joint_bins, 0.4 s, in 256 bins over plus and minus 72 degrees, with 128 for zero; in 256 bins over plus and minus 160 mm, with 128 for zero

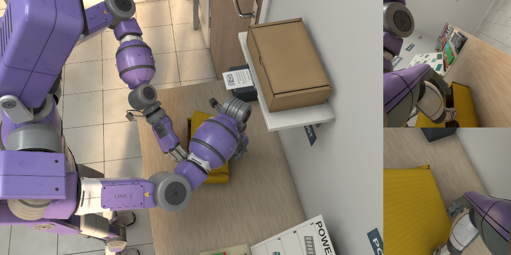R joints 75 4 -59 60 45 -99 21, 497 -25 87, -53 -32 -78, 75 25 -61, 75, tips 15 3 125, 21 92 126, 4 94 126, -13 94 122. L joints 84 48 -110 127 4 -30 29, 366 0 91, 51 -16 -84, -3 98 -21, 30, tips 15 -25 124, 21 -69 125, 4 -69 125, -12 -69 121. Torso joints 510. Base. Camera 323 -522 1214, 7 47 -88, 98 -18 -2

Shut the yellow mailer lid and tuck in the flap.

121 137 129 149 122 131 141 196 128 126 127 129 129 128 128 128 128 128 128 128 125 129 128 127 125 130 128 79 128 128 128 128 128 128 128 128 128 128 127 128 128 128 128 128
